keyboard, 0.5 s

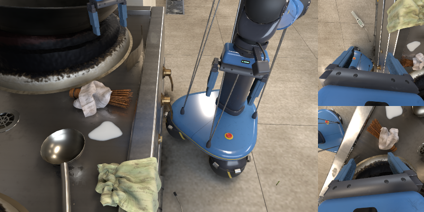R -163 383 747, 0 100 -9, -75 -6 -66, 94. L 177 409 442, -12 99 -8, -97 -10 21, 94. Camera 1379, 0 71 70, 100 0 0

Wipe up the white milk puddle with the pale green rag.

R> d18 r3 w13 k7 e4 l2 L> a23 r7 s7 k3 e2 j1
